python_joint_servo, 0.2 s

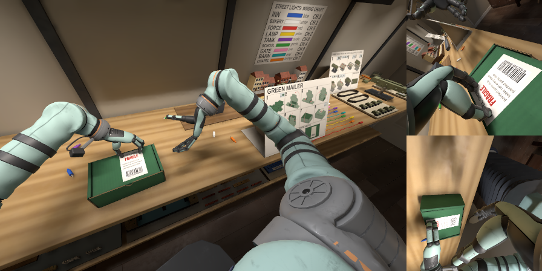R joints 37 61 -7 120 140 -103 -126, 424 -179 1051, 51 79 -32, -67 14 -73, 81, tips 13 -11 103, 18 89 104, 3 89 106. L joints 76 22 -51 68 120 -87 -26, 520 -53 937, 1 -3 -100, 21 98 -3, 46, tips 14 -8 105, 18 -66 106, 4 -66 106. Torso joints 237. Base. Head -35 39. Camera 127 -52 1365, 55 -45 -71, -57 -81 7
right.servo_j([0.644, 1.062, -0.116, 2.095, 2.451, -1.794, -2.197])
right.gripper.move(0.081)
right.move_thumb(0.013, -0.011, 0.103)
right.move_index(0.018, 0.089, 0.104)
right.move_middle(0.003, 0.089, 0.106)
left.servo_j([1.334, 0.392, -0.889, 1.181, 2.089, -1.524, -0.455])
left.gripper.move(0.046)
left.move_thumb(0.014, -0.008, 0.105)
left.move_index(0.018, -0.066, 0.106)
left.move_middle(0.004, -0.066, 0.106)
torso.move(0.237)
base.move(0.000, 0.000, 0.000)
head.move(-0.618, 0.682)

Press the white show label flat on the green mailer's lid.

right.servo_j([0.649, 1.061, -0.119, 2.090, 2.452, -1.795, -2.197])
right.move_thumb(0.012, -0.011, 0.103)
right.move_index(0.018, 0.088, 0.105)
right.move_middle(0.003, 0.090, 0.106)
left.servo_j([1.323, 0.395, -0.878, 1.171, 2.097, -1.525, -0.484])
left.gripper.move(0.048)
left.move_thumb(0.003, -0.006, 0.104)
left.move_index(0.018, -0.067, 0.105)
